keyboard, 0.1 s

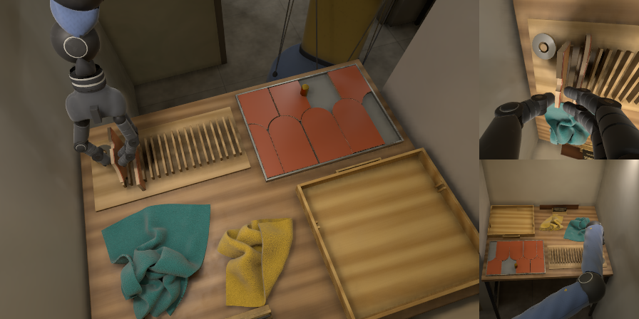R -314 611 309, -5 91 -40, 94 18 28, 15, tips 0 -19 177, 15 18 178, -15 18 178. Base. Camera 711, -3 90 43, 100 3 0

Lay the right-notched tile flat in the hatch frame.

> f3
